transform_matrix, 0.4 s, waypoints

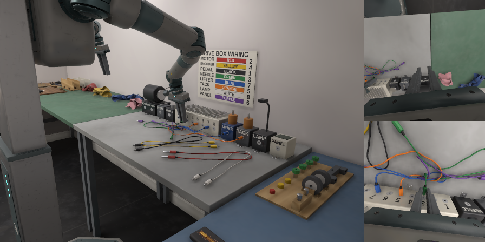R 679 59 50, 25 -1 -97, 0 100 0, 13. L 455 495 291, 22 1 -97, -7 100 0, 22. Base. Camera -279 -995 460, 64 71 -28, 74 -67 0
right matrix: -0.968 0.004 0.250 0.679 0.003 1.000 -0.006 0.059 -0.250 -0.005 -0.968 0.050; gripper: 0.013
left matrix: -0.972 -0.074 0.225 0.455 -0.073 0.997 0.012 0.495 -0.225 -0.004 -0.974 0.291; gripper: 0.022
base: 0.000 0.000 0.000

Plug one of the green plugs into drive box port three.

right matrix: -0.967 0.008 0.253 0.689 0.009 1.000 0.003 0.060 -0.253 0.005 -0.967 0.051; gripper: 0.000
left matrix: -0.972 -0.074 0.225 0.455 -0.073 0.997 0.012 0.495 -0.225 -0.005 -0.974 0.291
base: -0.001 0.000 0.000
